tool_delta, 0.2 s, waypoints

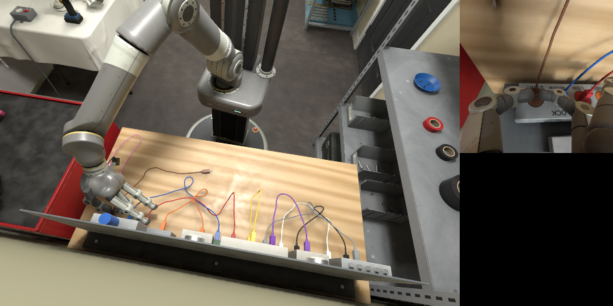R -351 754 167, 1 88 -47, 99 -7 -12, 6, tips 0 -16 157, 30 124 157, 0 13 160, -30 126 156. Base. Camera 1666, 3 89 46, 100 -3 0

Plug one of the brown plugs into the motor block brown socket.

R495500502500500500494t500519487i500500499m500468475r500500500 B500500500
